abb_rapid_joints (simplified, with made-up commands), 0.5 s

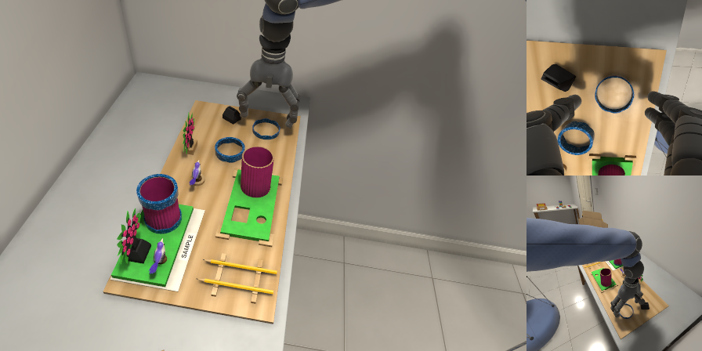R joints 109 34 -127 76 -69 21 -69, 919 -367 827, 0 0 -100, -94 -34 0, 110, tips 0 -67 177, 15 65 178, -15 66 178. Torso joints 572. Base. Camera 569 408 1469, 28 -63 -72, -88 -47 7
MoveAbsJ [109.4,34.1,-127.0,76.0,-68.6,21.3,-69.1], v10, fine, tool0;
g_MoveTo 110.2;
Set_thumb [0.0,-67.2,176.5];
Set_index [15.2,65.5,177.9];
Set_middle [-15.2,65.5,178.0];
Set_torso [571.5];
Set_base [0.0,0.0,0.0];

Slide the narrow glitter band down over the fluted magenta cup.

MoveAbsJ [108.0,33.7,-127.2,75.3,-68.0,20.8,-69.1], v40, fine, tool0;
g_MoveTo 98.1;
Set_thumb [0.0,-61.2,176.5];
Set_index [15.2,58.4,177.9];
Set_middle [-15.2,59.6,178.0];
Set_base [0.1,0.0,0.0];
